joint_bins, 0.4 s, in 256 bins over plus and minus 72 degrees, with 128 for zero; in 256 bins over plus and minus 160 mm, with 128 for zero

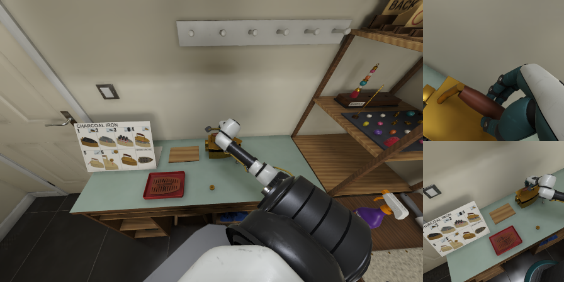R joints 3 39 97 5 -63 50, 479 -513 178, 17 -11 -98, 77 -61 20, 18, tips 15 30 124, 23 63 125, 6 63 125, -10 43 56, -22 42 51. Torso joints 458. Base. Camera 53 -61 761, 53 -46 -72, -66 -75 0

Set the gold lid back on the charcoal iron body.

128 128 127 128 129 128 9 128 128 128 128 128 128 128 128 128 128 128 128 128 128 128 128 128 128 128
